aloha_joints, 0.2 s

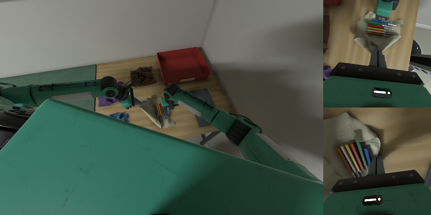R joints 44 2 -79 72 44 -83 39, 504 95 14, 0 0 -100, 50 -87 0, 2. L joints 20 69 -54 126 59 -49 -9, 415 254 151, 24 -43 -87, -87 -49 0, 2. Torso joints 788. Base. Head 18 62. Camera 116 23 779, 44 14 -88, 31 -95 0
[0.348, 1.209, -0.940, 2.203, 1.026, -0.849, -0.162, 0.02, 0.772, 0.029, -1.382, 1.249, 0.761, -1.444, 0.674, 0.02, 0.788, 0.000, 0.000, 0.000, 0.315, 1.082]

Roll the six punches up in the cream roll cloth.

[0.348, 1.210, -0.940, 2.204, 1.027, -0.849, -0.162, 0.01, 0.774, 0.032, -1.375, 1.264, 0.767, -1.451, 0.677, 0.01, 0.788, 0.000, 0.000, 0.000, 0.313, 1.083]
